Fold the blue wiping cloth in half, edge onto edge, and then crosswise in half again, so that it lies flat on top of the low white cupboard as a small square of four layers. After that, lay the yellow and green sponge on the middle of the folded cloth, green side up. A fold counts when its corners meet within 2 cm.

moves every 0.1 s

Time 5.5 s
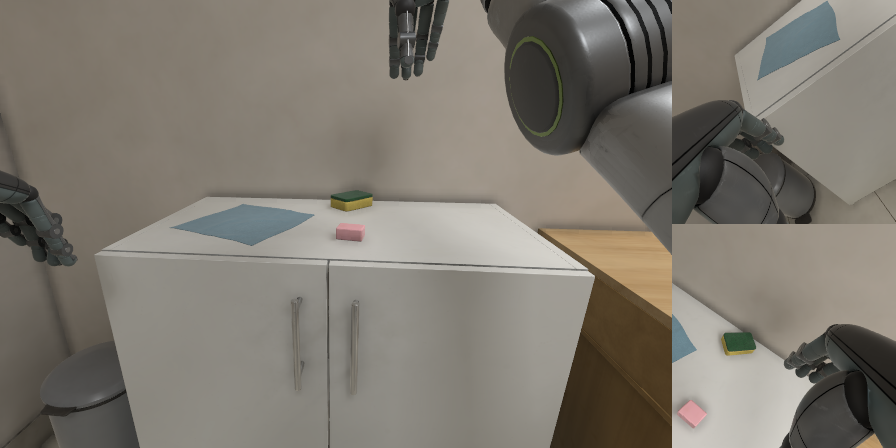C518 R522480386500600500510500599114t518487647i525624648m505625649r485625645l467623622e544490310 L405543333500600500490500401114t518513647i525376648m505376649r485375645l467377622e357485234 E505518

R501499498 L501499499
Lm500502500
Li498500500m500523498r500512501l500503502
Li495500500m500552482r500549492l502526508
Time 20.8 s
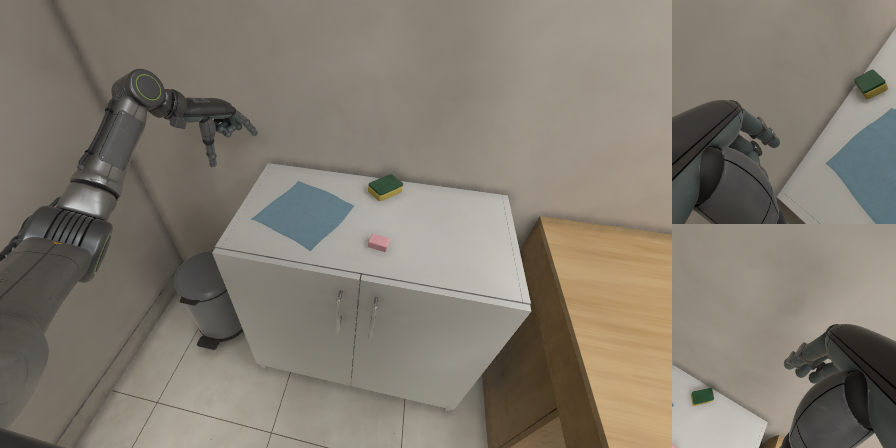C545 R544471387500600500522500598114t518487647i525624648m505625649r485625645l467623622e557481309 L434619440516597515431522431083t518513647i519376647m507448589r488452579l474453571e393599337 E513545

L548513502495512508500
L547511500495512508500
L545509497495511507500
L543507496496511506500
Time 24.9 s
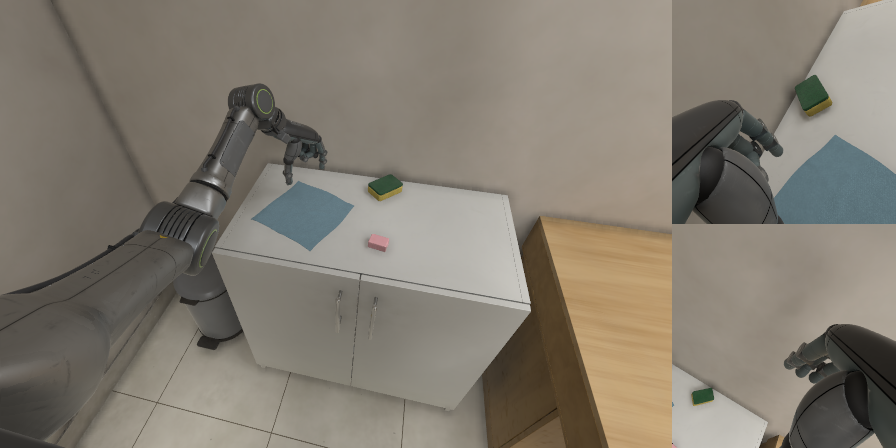C545 R543471387500600500522500598114t518487647i525624648m505625649r485625645l467623622e556481309 L479635436500600499424500434062t518499648i518391649m507448588r488452579l475453571e433604345 E513545

L518513498500489501500i500504500
L517513498500489501500t500496500i500504500
L517514498501488501500t500496500i500504500
L517514498501488500500t500496500i500504500
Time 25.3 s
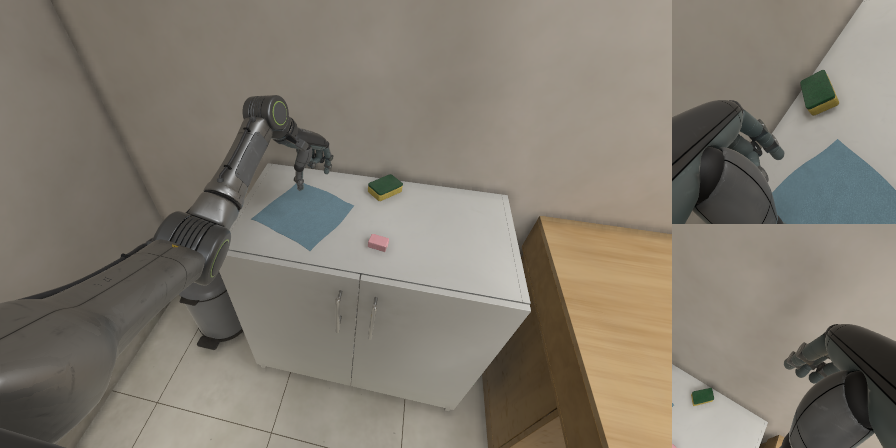C545 R543471387500600500522500598114t518487647i525624648m505625649r485625645l467623622e556481309 L484640436499600499433499425054t518494648i518396649m507448588r488452579l475453571e438607343 E513545

L518514497501489500500t500496500i500504500
L517512498500489500500t500496500i500504500
L518513497500489501500t500496500i500504500
L517513498500489501500t500496500i500505500
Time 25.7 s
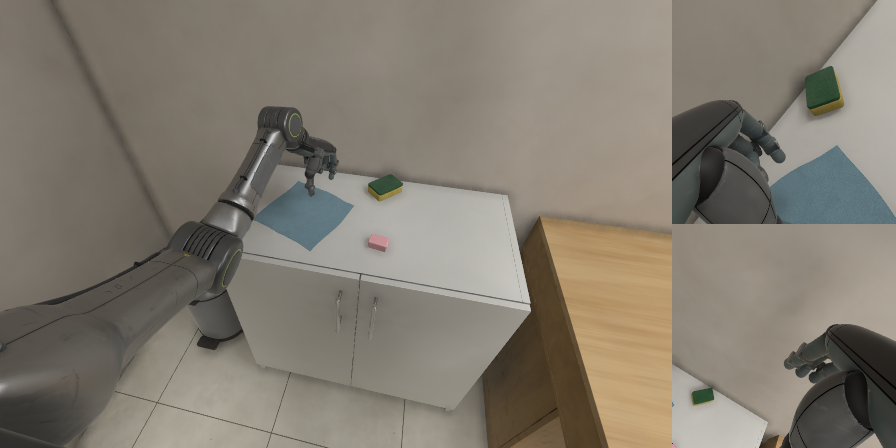C545 R543471387500600500522500598114t518487647i525624648m505625649r485625645l467623622e556481309 L490645436499600499443499418046t518489648i518401649m507448588r488452579l475453571e443611340 E513545

L518514497501489501500t500496500i500505500
L517513498501489500500t500496500i500505500
L517513497500489500500t500496500i500505500
L517513498500489500500t500495500i500505500
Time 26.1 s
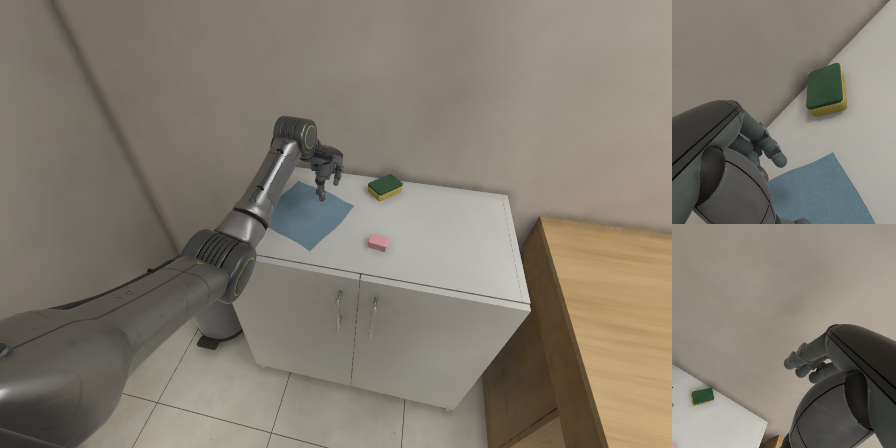C545 R543471387500600500522500598114t518487647i525624648m505625649r485625645l467623622e556481309 L495649436500600499453499412038t518484648i518408649m507448588r488452579l475453571e449613338 E513545

L517513498500489500500i500505500
L517514498501490501500t499495500i499505500
L517515498501491501500i500505500
L516518497501493501500t500496500i500505500
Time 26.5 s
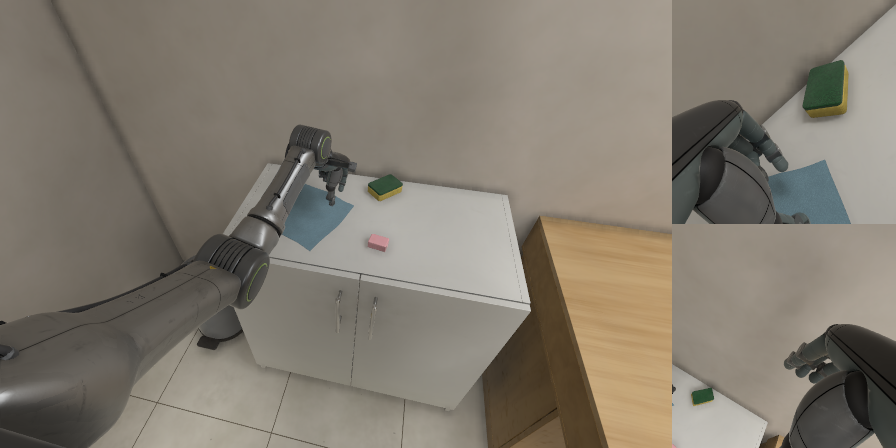C545 R543471387500600500522500598114t518487647i525624648m505625649r485625645l467623622e556481309 L500654436499600499463499407030t517479648i518413649m507448588r488452579l475453571e454614336 E513545

L514519497t500496500i500503500
R501500497 L512519498500498500500t500495500
L509516498t500498499i500503499
L507512498t501492498i501510498m500500498r500500498l500500498
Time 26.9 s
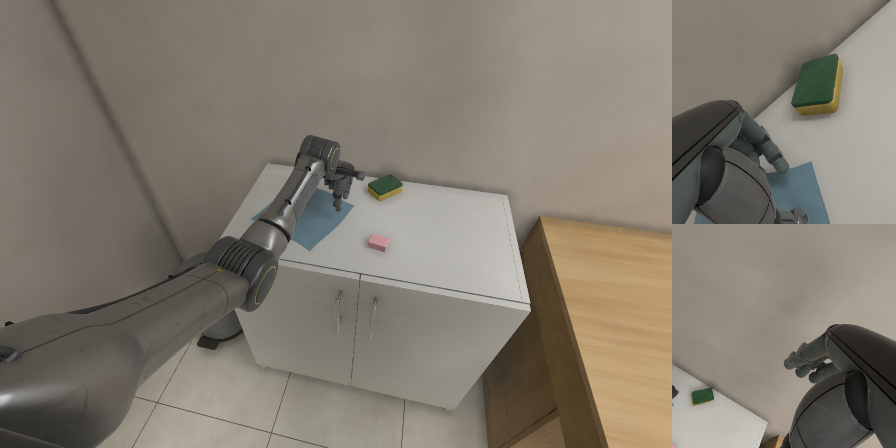C545 R543471387500600500522500598114t518487647i525624648m505625649r485625645l467623622e556481309 L503660435499600499466498406023t518474648i518417649m507448588r488452579l475453571e458615335 E513545

L505507498t501500500i500501500m500500501r500500499l501500500
Lt500495500i500503500m500500499r500500499l500500499
Lt499502501i499495501m500500501r500500501l500500501
hold
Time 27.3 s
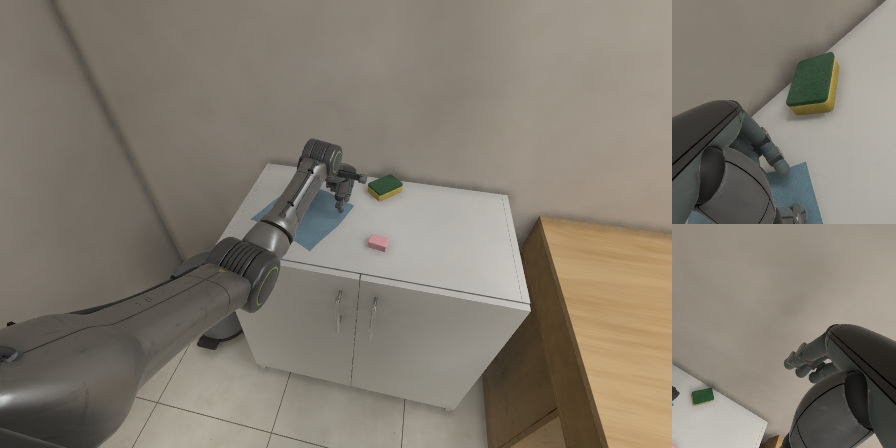C545 R543471387500600500522500598114t518487647i525624648m505625649r485625645l467623622e556481309 L504662435499600499466498406020t518471648i518418649m507448588r488452578l474453570e459615335 E513545

hold
Lt500501500
L499501499
L499502500501499499500
L499504500
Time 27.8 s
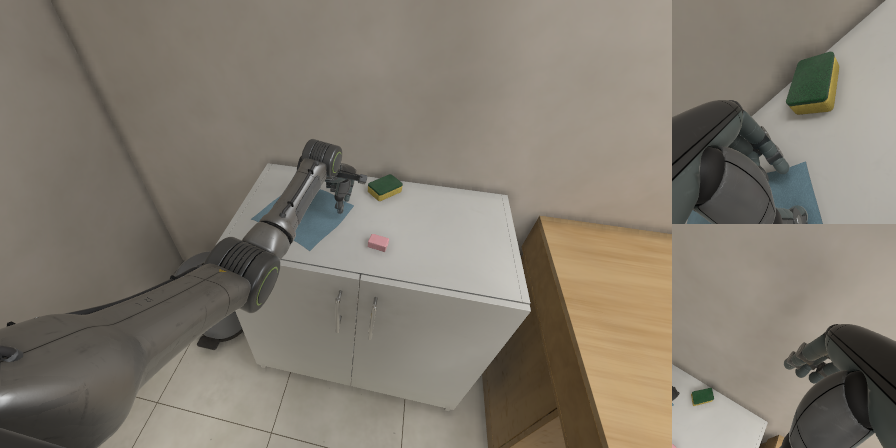C545 R543471387500600500522500598114t518487647i525624648m505625649r485625645l467623622e556481309 L504662435499600499466499406022t518473648i518416649m507448588r488452579l474453571e459615335 E513545

L499504500
L499505499
L500505499
L500505498
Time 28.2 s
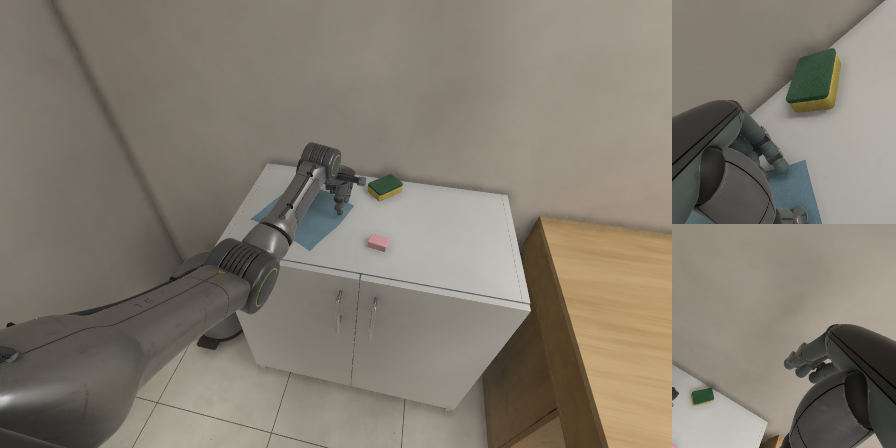C545 R543471387500600500522500598114t518487647i525624648m505625649r485625645l467623622e556481309 L504664436500600499467499406022t518473648i518416649m507448588r488452579l474453571e459615334 E513545

L501505498
L500505498
L500505499
L500506498
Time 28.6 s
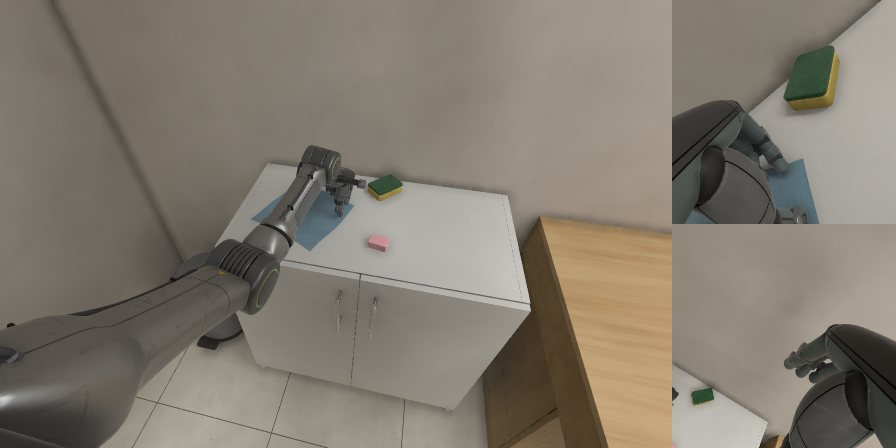C545 R543471387500600500522500598114t518487647i525624648m505625649r485625645l467623622e556481309 L504666436500600500466500406022t518473648i518417649m507448588r488452579l474453571e459615334 E513545

L500498498
hold
hold
Li500499500
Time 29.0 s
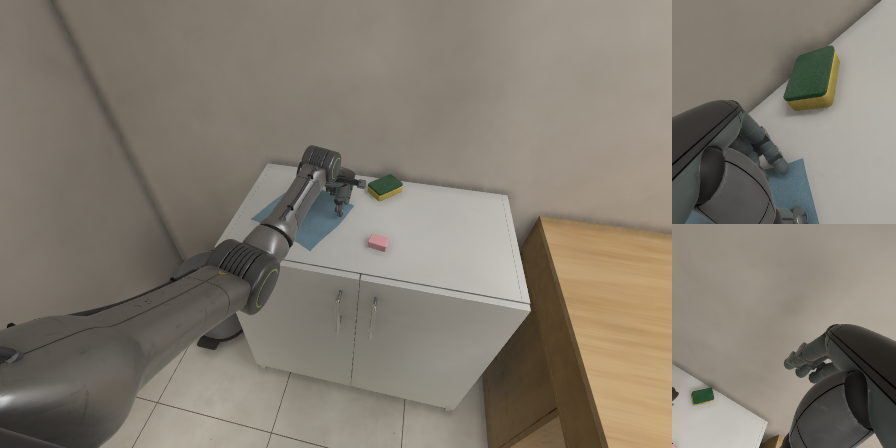C545 R544471387500600500522500598114t518487647i525624648m505625649r485625645l467623622e556481309 L504666436500600500467500406022t518473648i518417649m507448588r488452579l474453571e459616334 E513545

hold
hold
L500499498
L500500499
L500502499
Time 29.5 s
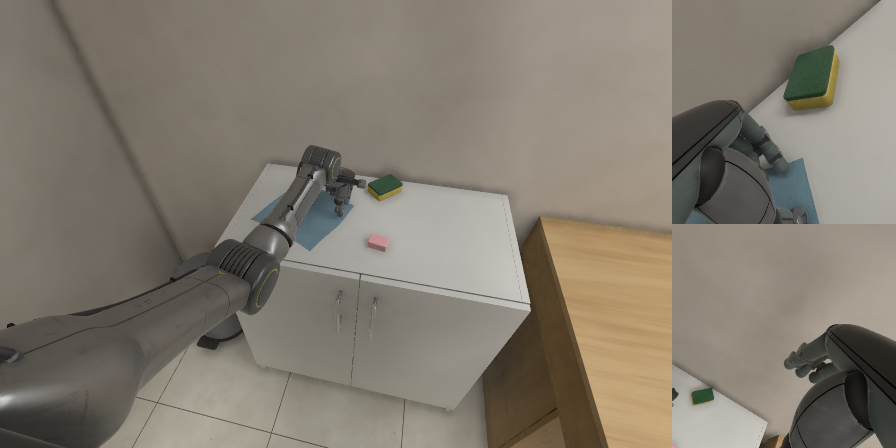C545 R543471387500600500522500598114t518487647i525624648m505625649r485625645l467623622e556481309 L504666436500600500467500406023t518473648i518416649m507448588r488452579l474453571e459615334 E513545

L500503499i499499500
L500503498
hold
Lt500498500i500501500
L499503497t500497500i500502500
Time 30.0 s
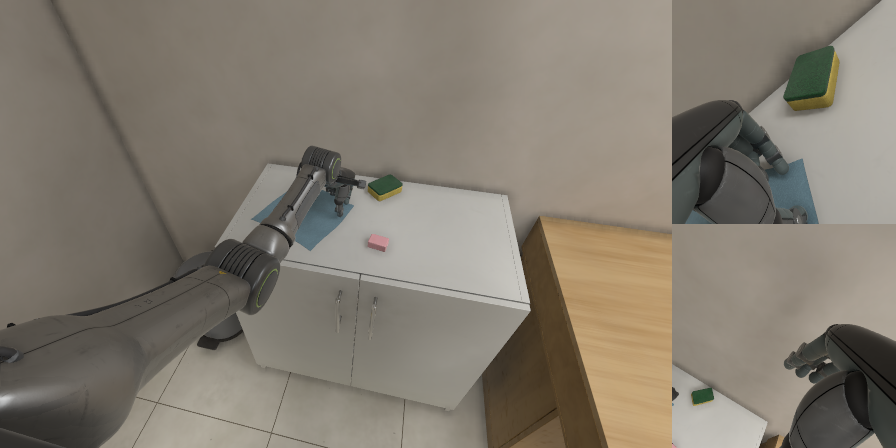C545 R544471387500600500522500598114t518487647i525624648m505625649r485625645l467623622e556481309 L504666436500600500466500406021t518472648i518417649m507448588r488452579l474453571e459615334 E513545

L499503496t501492499i501507499m500500497r500500498l501500498
L498503495t501488497i502512497m500500496r500500496l501500497
L498503494t501488497i502512497m500500496
L498502494i501508498m500500496r500500496l501499497
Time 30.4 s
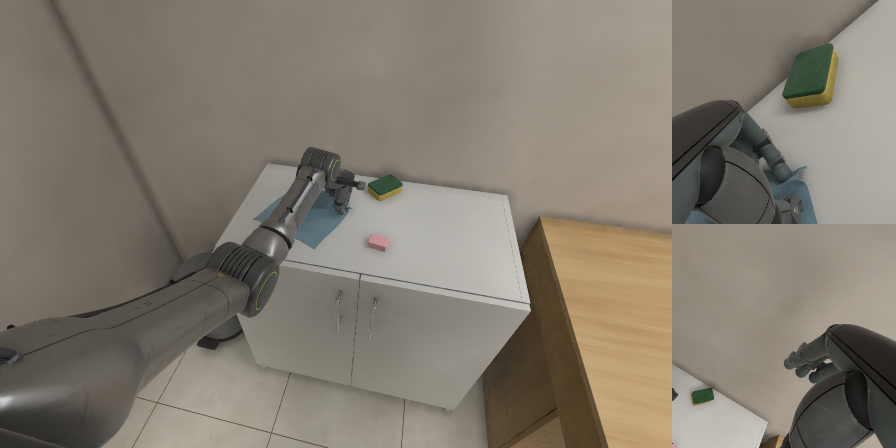C545 R543471387500600500522500598114t518487647i525624648m505625649r485625645l467623622e556481309 L504666435500600500467500406003t519460645i520429646m508448584r488452575l475453568e458616334 E513545

L499501495i500504500m500500496r500500497l501499497
L499501495t500497500m500500496r500500497l501499497
L499501495t500497500i500503500m500500496r500499497l500500497
L499502495t500496500i500503500m500500496r500499497l500500497
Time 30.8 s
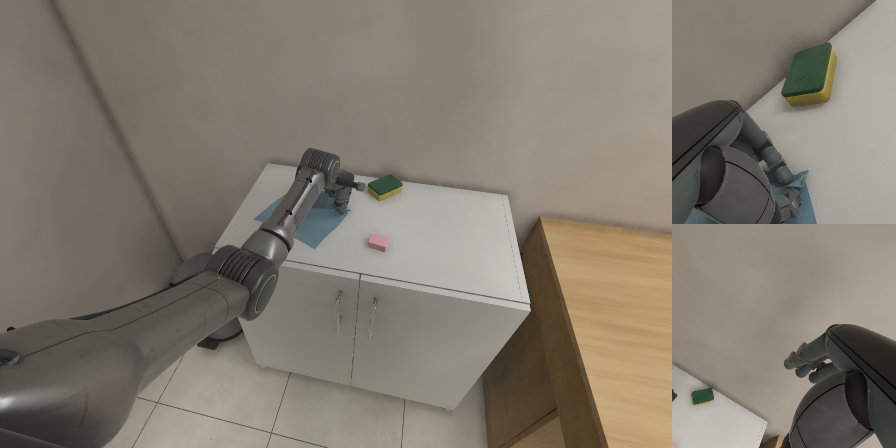C545 R543471387500600500522500598114t518487647i525624648m505625649r485625645l467623622e556481309 L503666434500600500467500406000t519456645i520433646m508448578r489452571l475452564e458618333 E513545

L499503495t500496500i500503500r500499497
L499503495t500496500i500503500m500499498r499499497l500499498
L498503494i500503500
L498503494t500496499i500504499m500498499r500499498l500499499
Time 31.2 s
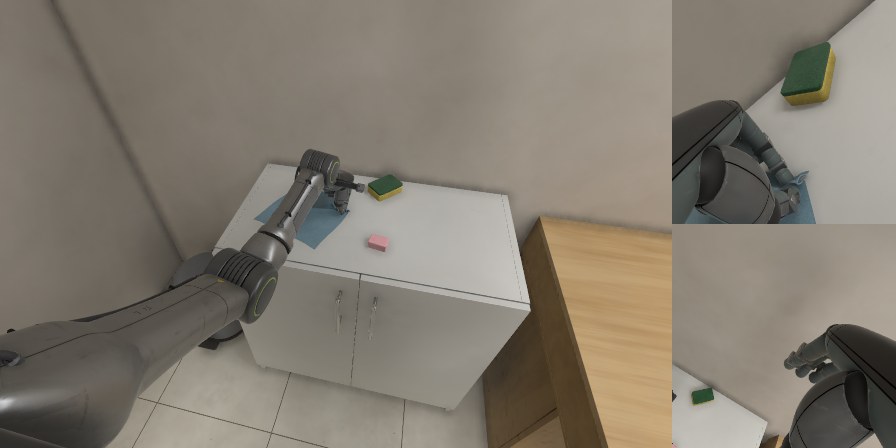C545 R544471387500600500522500598114t518487647i525624648m505625649r485625645l467623622e556481309 L503666434500600500466500406000t519453645i520435646m508447575r488451568l474451561e458619332 E513545

L498503494t500496499i501505499m500499499r500498499l500499499
L498503494
Lt500495499
L498504494i500505499
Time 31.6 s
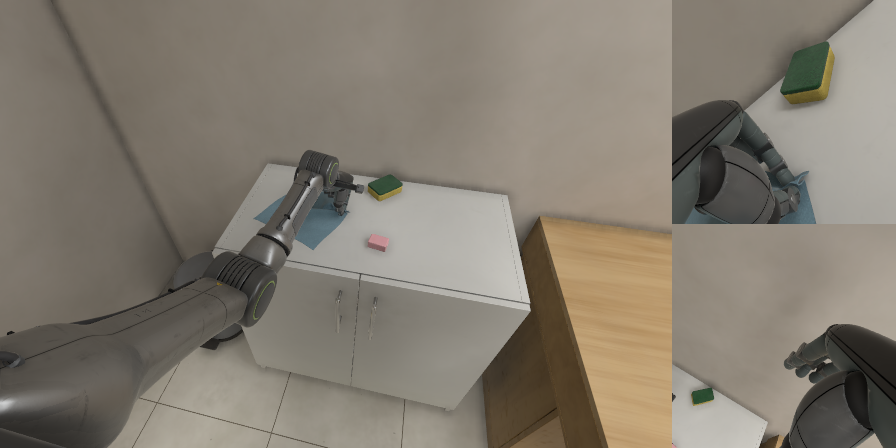C545 R544471387500600500522500598114t518487647i525624648m505625649r485625645l467623622e556481309 L503666433500600500467500406000t519453646i520435647m508447575r488449567l474450561e457620331 E513545

hold
L499504495t500494498i501506498
L499504496i501507498
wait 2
Lt500493498
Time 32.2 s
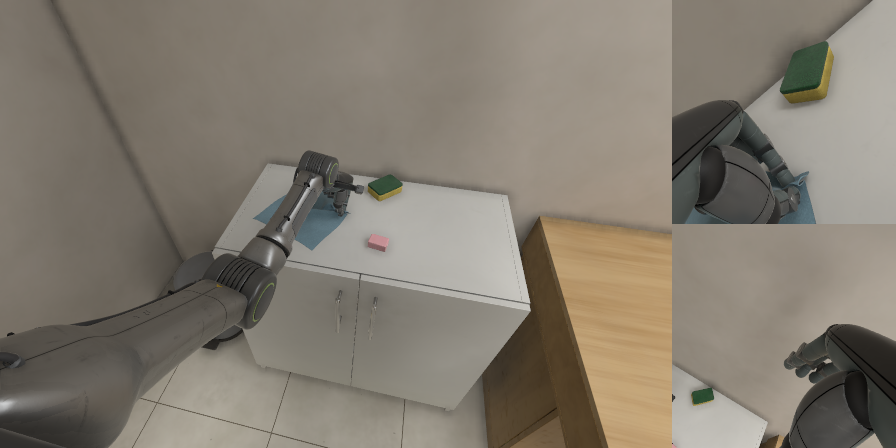C545 R543471387500600500522500598114t518487647i525624648m505625649r485625645l467623622e556481309 L503666432500600500466500406000t519453646i520435647m508447575r488449567l474450561e457621331 E513545

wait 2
L499502496i501507498
L498499495499501501500t500492498
L497495494
L496490493500502501500i501508497
L495484492500502500500t500491497
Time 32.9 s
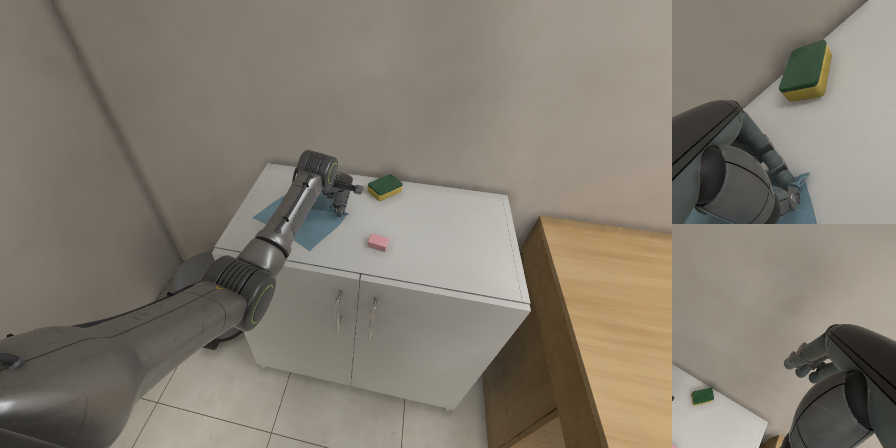C545 R543471387500600500522500598114t518487647i525624648m505625649r485625645l467623622e556481309 L502666431499600499466499406000t519453647i520435648m508447575r488449567l474450561e457621330 E513545

L495480492500503500500
L494480490500504500500
L493482488500505500500
L492484486500506500500
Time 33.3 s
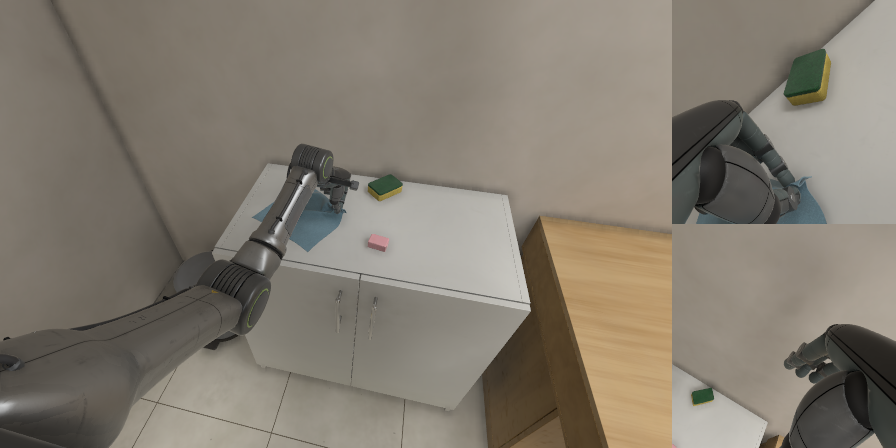C545 R543471387500600500522500598114t518487647i525624648m505625649r485625645l467623622e556481309 L500660428499600500462500407000t519453647i520435648m508447575r488449567l474450561e454623329 E513545

L491485485499507500500
L490486483500508500500
L489488482501508499500
L487492480502509499500
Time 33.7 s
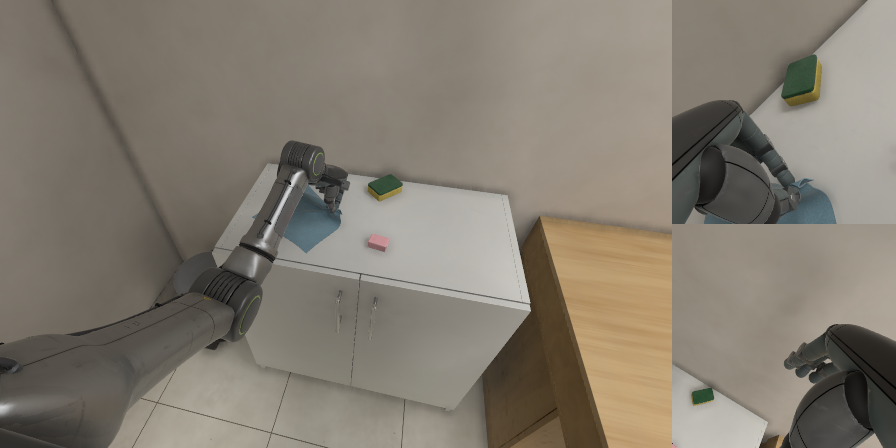C545 R544471387500600500522500598114t518487647i525624648m505625649r485625645l467623622e556481309 L497656423500600501455500411000t519453647i520435648m508447575r488449567l474450561e450626327 E513545

L486495479504510498500
L485499477505510497500
L485502477506510496500
L484506477506509495500
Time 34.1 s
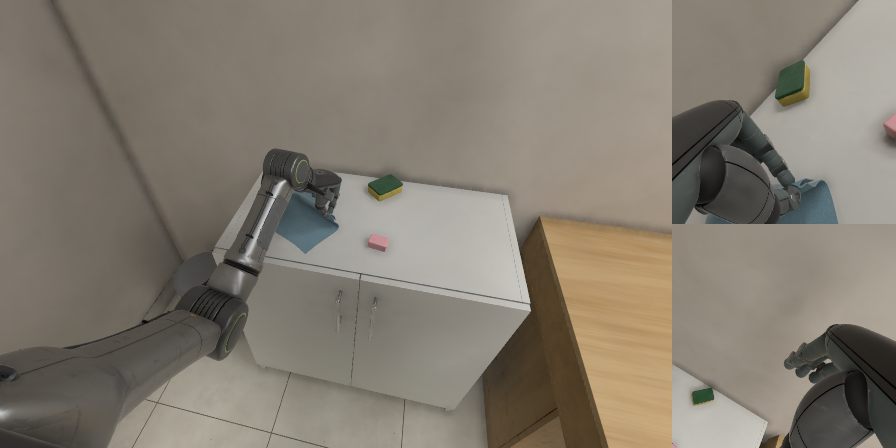C545 R543471387500600500522500598114t518487647i525624648m505625649r485625645l467623622e556481309 L493655417503600506446506416000t519453647i520435648m508447575r488449567l474450561e444632321 E513545

L485508477506508495500
L485510477506506495500
L486511478506504495500
L487512479505503496500
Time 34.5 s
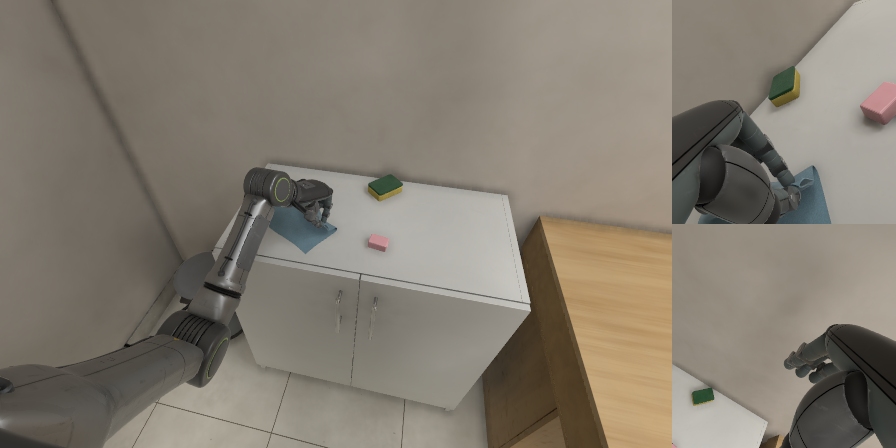C545 R543471387500600500522500598114t518487647i525624648m505625649r485625645l467623622e556481309 L489657411508599512441514421000t519453647i520435648m508447575r488449567l474450561e436639313 E513545

L488512481504502497500
L491509484
L493507489
L496503493501500499500
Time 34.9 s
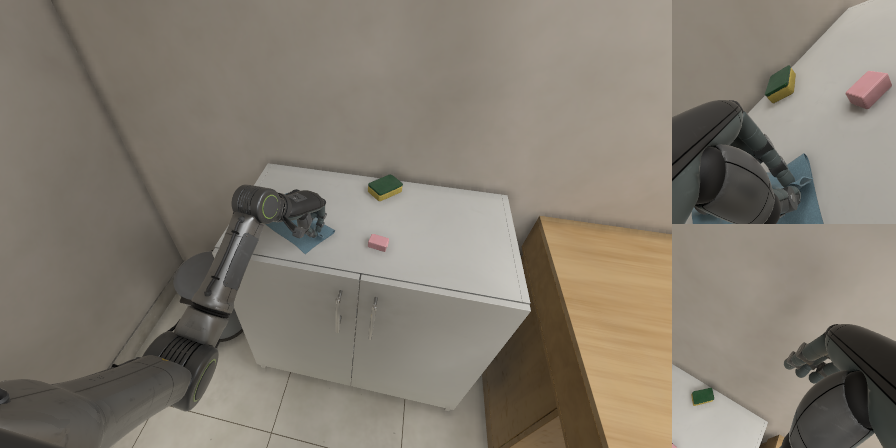C545 R544471387500600500522500598114t518487647i525624648m505625649r485625645l467623622e556481309 L485661406511598516440519423000t519453647i520435648m508447575r488449567l474450561e432644306 E513545

hold
L500500497
hold
hold
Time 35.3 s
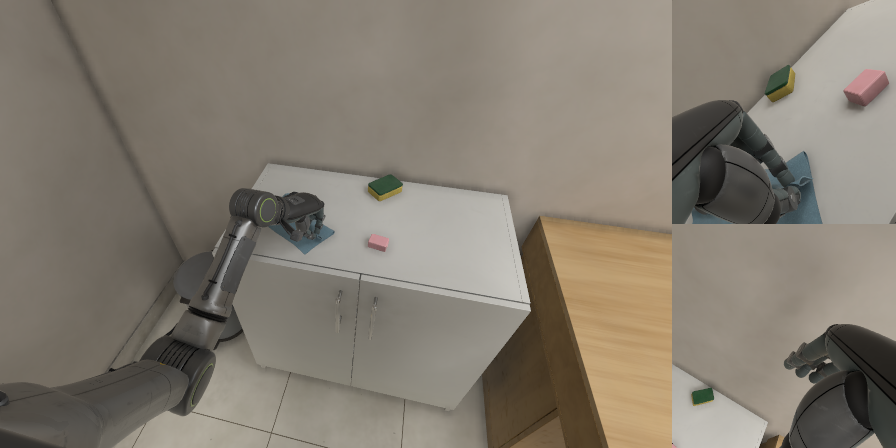C545 R544471387500600500522500598114t518487647i525624648m505625649r485625645l467623622e556481309 L484662405512598516440520423000t519453647i520435648m508447575r488449567l474450561e431645305 E513545

hold
L499499497
L497500494500499500500
L495500492
L494500492500499499500
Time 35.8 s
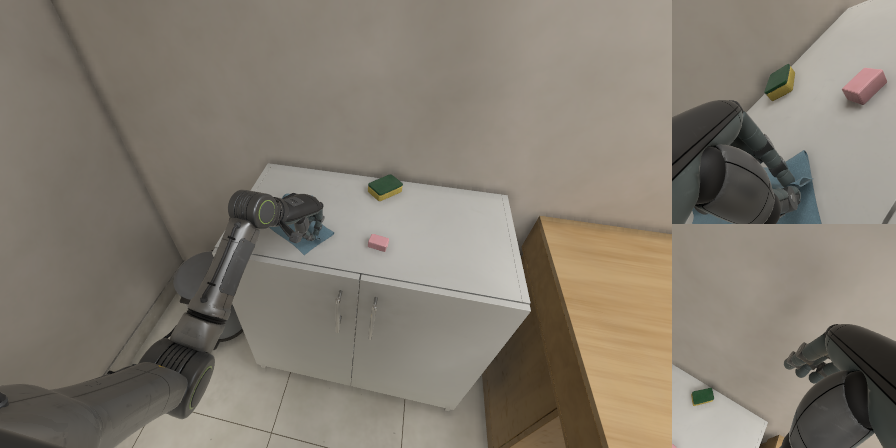C545 R544471387500600500522500598114t518487647i525624648m505625649r485625645l467623622e556481309 L483662404512598516440520422000t519453647i520435648m508447575r488449567l474450561e431645304 E513545

L496500494
hold
hold
L500499498
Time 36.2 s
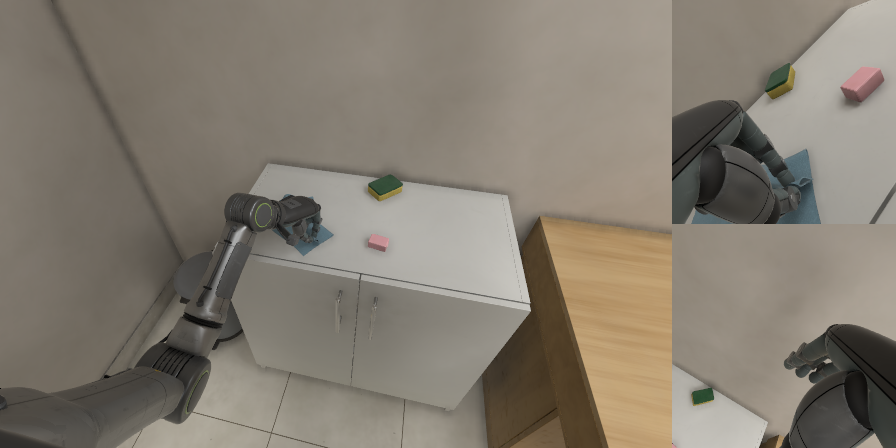C545 R544471387500600500522500598114t518487647i525624648m505625649r485625645l467623622e556481309 L482663403513598516441521422000t519453647i520435648m508447575r488449567l474450561e430646302 E513545

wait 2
L500499498
L499499497500500501500
L498499496498500502500t500495498i501505498m500500502r500501502l501501502
L498499496497500503500t500502500i500499500m500501505r500501505l501501504
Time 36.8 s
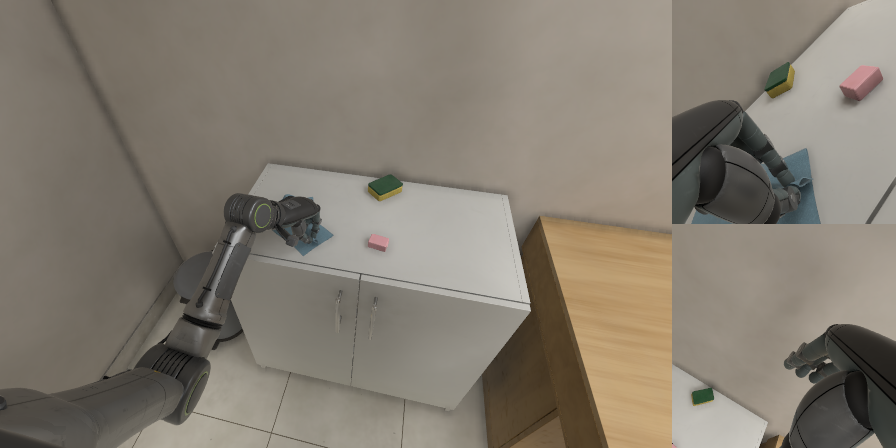C545 R544471387500600500522500598114t518487647i525624648m505625649r485625645l467623622e556481309 L482663402512598516441520422000t519453647i520435648m508447575r488450567l474451561e429646302 E513545

L499499496496500504500t499507501i499493501m500502511r500501507l501503507
L499500497495500504500t499507502i499493502m500501507r500501505l501502507
L498500495494500505500t500508501i499492501l500501505
L496499494494500505500t500504501i499497501m499500503r500500502
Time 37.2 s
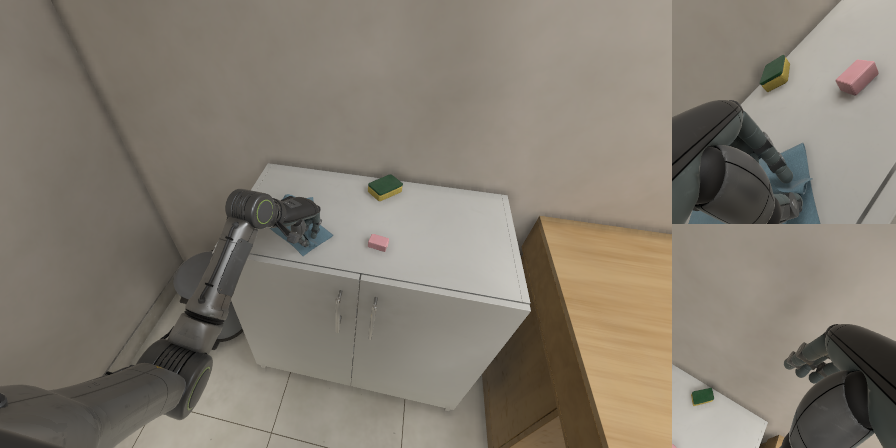C545 R544471387500600500522500598114t518487647i525624648m505625649r485625645l467623622e556481309 L481663401508599511440513421004t518460648i519428649m508448584r488451574l475453569e430645304 E513545

L494499491493500506500t500505500i499496500r500500502l500500502
L492499489493500506500t500501500i500499500m500500503r500500502
L491499488493500506500t500503500i500497500m500500502r500500502
L490499487493500505500t500501500i500499500r500501502
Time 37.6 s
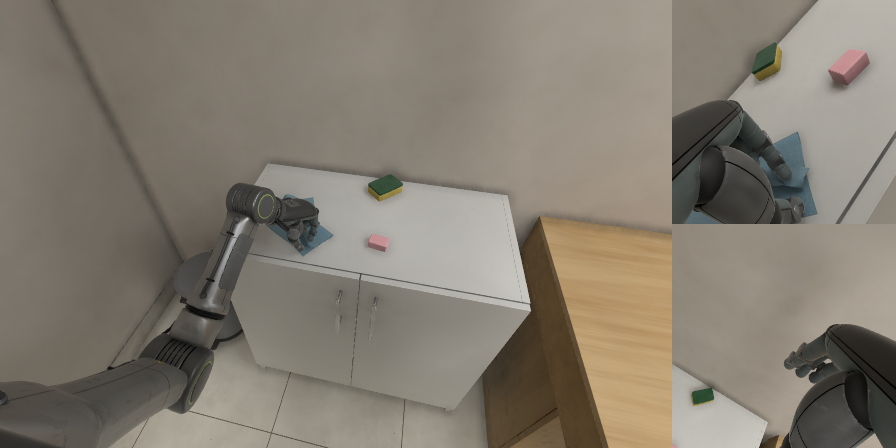C545 R544471387500600500522500598114t518487647i525624648m505625649r485625645l467623622e556481309 L478663398502600503440504420009t518464648i518425649m508448588r488451577l474454571e430644306 E513545

L490499486493500505500t500503500i499497500m500500501
L490498486493500505500t500501500i499499500
L491495487494500505500t500504500i499496500
L492490489494501505500t500501500i500499500
